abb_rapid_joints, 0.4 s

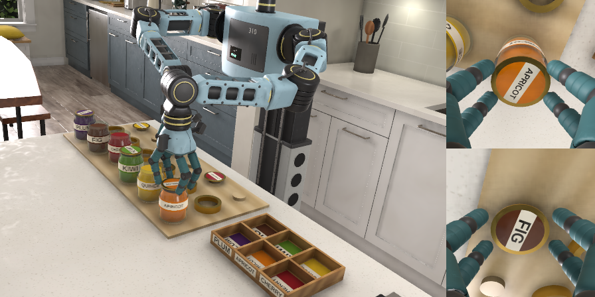R joints 92 11 -111 98 -92 69 -115, 388 25 30, 0 0 -100, 92 38 0, 60, tips 19 -38 131, 19 38 131, -19 38 131, -19 -38 131. L joints 73 42 -66 60 -107 95 119, 588 354 102, 0 0 -100, -25 97 0, 48, tips 19 32 131, 19 -32 131, -19 -32 131, -19 33 131. Torso joints 794. Base. Camera 1083 1139 576, -58 -72 -38, -80 59 9
T_ROB_R: MoveAbsJ [91.6,10.5,-110.9,98.2,-91.5,69.1,-114.6], vmax, fine, tool0;
T_ROB_R: g_MoveTo 59.9;
T_ROB_R: Set_thumb [18.6,-38.1,131.4];
T_ROB_R: Set_index [18.6,38.0,131.3];
T_ROB_R: Set_middle [-18.6,37.9,131.3];
T_ROB_R: Set_ring [-18.6,-38.0,131.3];
T_ROB_L: MoveAbsJ [73.0,42.3,-65.5,60.0,-107.3,94.6,118.7], vmax, fine, tool0;
T_ROB_L: g_MoveTo 48.4;
T_ROB_L: Set_thumb [18.6,32.3,130.9];
T_ROB_L: Set_index [18.6,-32.3,131.2];
T_ROB_L: Set_middle [-18.6,-32.2,131.1];
T_ROB_L: Set_ring [-18.6,32.6,130.9];
Set_torso [793.5];
Set_base [0.0,0.0,0.0];

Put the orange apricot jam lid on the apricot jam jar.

T_ROB_R: MoveAbsJ [91.4,10.4,-111.0,98.0,-91.7,69.0,-114.6], vmax, fine, tool0;
T_ROB_R: g_MoveTo 50.6;
T_ROB_R: Set_thumb [18.6,-33.1,131.3];
T_ROB_R: Set_index [18.6,33.0,131.3];
T_ROB_R: Set_middle [-18.6,32.9,131.2];
T_ROB_R: Set_ring [-18.6,-33.0,131.3];
T_ROB_L: MoveAbsJ [72.9,42.3,-65.5,60.1,-107.3,94.5,118.8], vmax, fine, tool0;
T_ROB_L: g_MoveTo 47.3;
T_ROB_L: Set_thumb [18.6,32.2,130.9];
T_ROB_L: Set_index [18.6,-30.9,131.1];
T_ROB_L: Set_middle [-18.6,-30.9,131.1];
T_ROB_L: Set_ring [-18.6,30.9,130.8];
Set_base [-0.2,0.0,0.0];
